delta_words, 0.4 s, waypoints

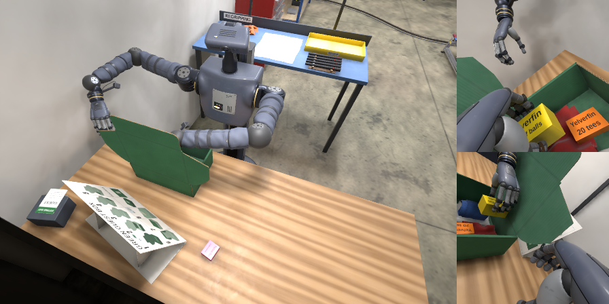R -544 770 783, 8 98 -19, 37 -21 -91, 64, tips 15 8 124, 21 86 125, 4 86 125, -13 87 122, -28 89 109. L -301 814 666, -15 99 7, 92 17 -36, 41, tips 15 -18 125, 21 -75 126, 4 -74 125, -12 -74 122, -28 -74 109. Base. Camera 962, 2 76 65, 100 -2 0

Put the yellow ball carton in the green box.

Rt500500500i500500500m500500500r500500500 L left 12 down 43 near 2 tipaway 0 close 15t500482497i500509499m500505499r500502499l500502500 B500500500
